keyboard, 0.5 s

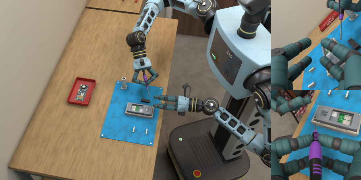R 53 1065 854, 22 66 -71, -97 13 -19, 3, tips 18 -10 107, 19 9 108, -19 5 109, -19 -5 109. L 96 1046 758, -98 6 17, 16 74 65, 14, tips 19 15 131, 19 -15 131, -19 -15 131, -19 15 131. Base. Camera 1135, 0 79 62, 100 0 0

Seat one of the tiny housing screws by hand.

R> x3 index 0 1 0 L> f1 w4 k58 e3 j11 x1
